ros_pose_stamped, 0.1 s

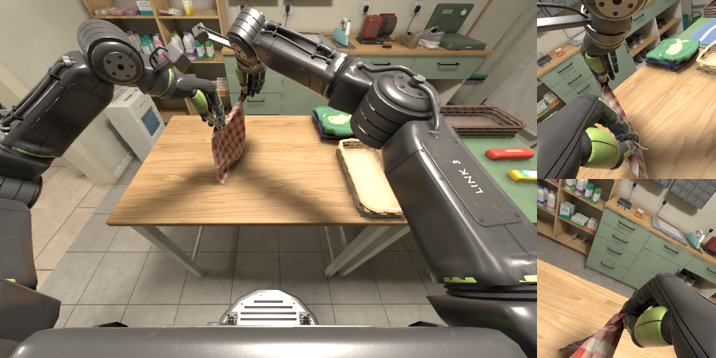R 672 79 221, 17 18 -97, 98 -11 15, 0, tips 12 55 118, 18 58 125, 3 57 126, -12 51 122, -27 52 109. L 503 129 221, -1 -27 -96, -92 37 -10, 0, tips 15 -44 123, 22 -52 126, 8 -51 127, -13 -47 121, -28 -49 109. Base. Head 0 50. Camera 100 2 480, 64 0 -77, 0 -100 0
right_pose: {position: {x: 0.6717, y: 0.0786, z: 0.2215}, orientation: {x: -0.733, y: -0.668, z: -0.125, w: 0.011}}
right_gripper: {position: 0.0000}
right_thumb: {thumb_x: 0.0121, thumb_y: 0.0547, thumb_z: 0.1182}
right_index: {index_x: 0.0183, index_y: 0.0576, index_z: 0.1255}
right_middle: {middle_x: 0.0028, middle_y: 0.0571, middle_z: 0.1258}
right_ring: {ring_x: -0.0123, ring_y: 0.0505, ring_z: 0.1218}
right_little: {little_x: -0.0275, little_y: 0.0524, little_z: 0.1090}
left_pose: {position: {x: 0.5035, y: 0.1288, z: 0.2205}, orientation: {x: 0.551, y: -0.823, z: 0.111, w: 0.078}}
left_gripper: {position: 0.0000}
left_thumb: {thumb_x: 0.0154, thumb_y: -0.0442, thumb_z: 0.1234}
left_index: {index_x: 0.0223, index_y: -0.0519, index_z: 0.1259}
left_middle: {middle_x: 0.0080, middle_y: -0.0510, middle_z: 0.1266}
left_ring: {ring_x: -0.0127, ring_y: -0.0467, ring_z: 0.1213}
left_little: {little_x: -0.0277, little_y: -0.0488, little_z: 0.1092}
base: {forward: 0.0000, left: 0.0000, turn_left: 0.000}
head: {pan: -0.001, tilt: 0.872}

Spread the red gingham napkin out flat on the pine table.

right_pose: {position: {x: 0.6675, y: 0.0636, z: 0.2142}, orientation: {x: -0.738, y: -0.665, z: -0.115, w: 0.020}}
right_thumb: {thumb_x: 0.0191, thumb_y: 0.0717, thumb_z: 0.1084}
right_index: {index_x: 0.0197, index_y: 0.0381, index_z: 0.1170}
right_middle: {middle_x: 0.0046, middle_y: 0.0476, middle_z: 0.1211}
right_little: {little_x: -0.0274, little_y: 0.0523, little_z: 0.1090}
left_pose: {position: {x: 0.4995, y: 0.1137, z: 0.2133}, orientation: {x: 0.552, y: -0.823, z: 0.112, w: 0.079}}
left_thumb: {thumb_x: 0.0198, thumb_y: -0.0752, thumb_z: 0.1062}
left_index: {index_x: 0.0188, index_y: -0.0323, index_z: 0.1160}
left_middle: {middle_x: 0.0048, middle_y: -0.0394, middle_z: 0.1201}
left_ring: {ring_x: -0.0127, ring_y: -0.0473, ring_z: 0.1211}
left_little: {little_x: -0.0277, little_y: -0.0493, little_z: 0.1094}
base: {forward: -0.0001, left: 0.0002, turn_left: 0.000}
